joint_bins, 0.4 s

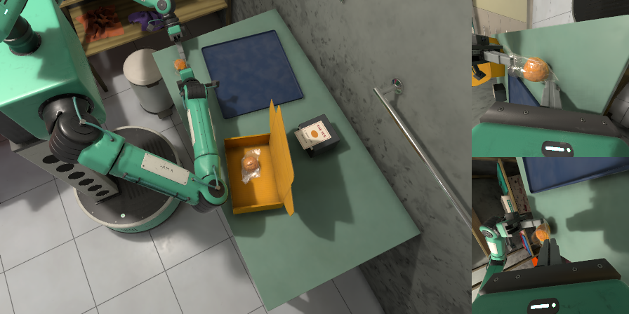R joints 52 37 -82 116 -111 34 73, 443 52 56, 5 82 -56, -3 -56 -83, 2. L joints 40 59 -66 108 108 -49 21, 472 170 16, -4 -77 -63, 4 63 -77, 0. Torso joints 617. Base. Camera 305 -747 1187, 15 33 -93, 91 -41 0

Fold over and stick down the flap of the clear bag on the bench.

125 126 125 123 125 130 126 8 128 128 128 128 128 128 128 0 128 128 128 128
